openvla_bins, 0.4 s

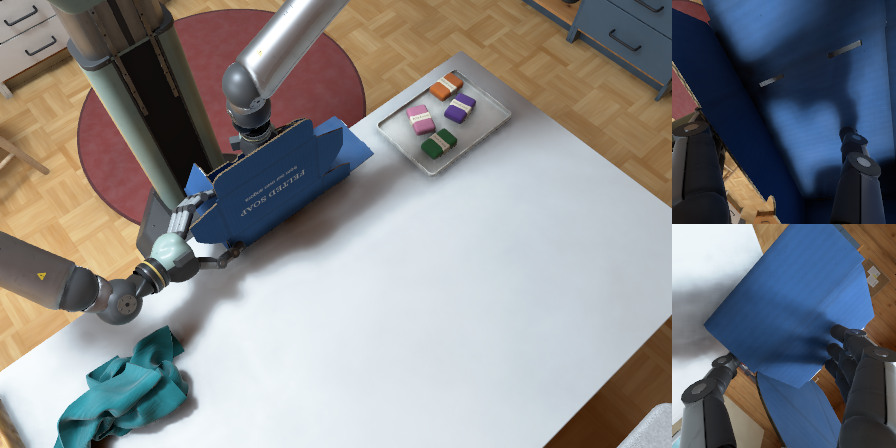R -219 -1 1078, 61 -56 56, -49 -82 -29, 98, tips 0 -57 146, 23 60 147, 0 58 148, -23 58 148. L -147 -123 1204, 1 35 94, 21 91 -35, 126, tips 0 76 145, 23 -74 147, 0 -74 147, -23 -74 146. Base. Camera 1841, -4 -48 -88

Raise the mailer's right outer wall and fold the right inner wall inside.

128 128 128 129 127 128 145 128 130 128 128 126 128 128 126 128 128 126 128 128 128 128 128 128 128 236 128 128 129 128 128 128 128 128 128 128 128 128 128 128 128
